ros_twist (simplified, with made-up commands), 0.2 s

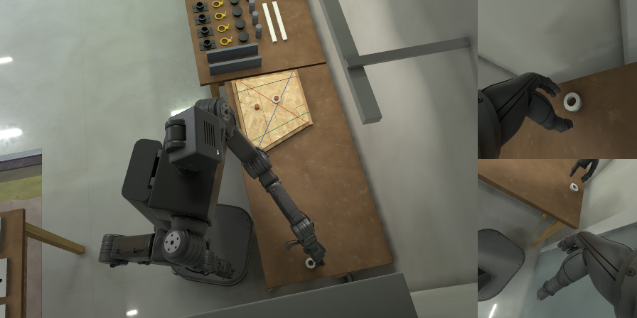R 130 -199 92, -32 0 -95, 95 0 -32, 81, tips 13 -10 103, 18 89 104, 3 90 105, -11 90 102, -24 88 86. L 486 -104 53, -1 2 -100, -77 63 2, 56, tips 12 -5 105, 20 -74 106, 5 -73 105, -8 -34 55, -18 -33 50. Base. Camera 276 -358 1645, -8 37 -93, 99 16 -3

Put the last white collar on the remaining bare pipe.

right_twist: {linear: {x: 0.002, y: 0.000, z: 0.000}, angular: {x: 0.00, y: 0.00, z: 0.00}}
right_gripper: {position: 0.081}
right_thumb: {thumb_x: 0.000, thumb_y: 0.000, thumb_z: 0.000}
right_index: {index_x: 0.000, index_y: 0.000, index_z: 0.000}
right_middle: {middle_x: 0.000, middle_y: 0.000, middle_z: 0.000}
right_ring: {ring_x: 0.000, ring_y: 0.000, ring_z: 0.000}
right_little: {little_x: 0.000, little_y: 0.000, little_z: 0.000}
left_twist: {linear: {x: 0.018, y: -0.042, z: -0.070}, angular: {x: -0.04, y: -0.03, z: -0.05}}
left_gripper: {position: 0.056}
left_thumb: {thumb_x: 0.000, thumb_y: 0.000, thumb_z: 0.000}
left_index: {index_x: 0.000, index_y: 0.000, index_z: 0.000}
left_middle: {middle_x: 0.000, middle_y: 0.000, middle_z: 0.000}
left_ring: {ring_x: 0.000, ring_y: 0.000, ring_z: 0.000}
left_little: {little_x: 0.000, little_y: 0.000, little_z: 0.000}
cmd_vel: {linear: {x: 0.000, y: 0.000}, angular: {z: 0.00}}
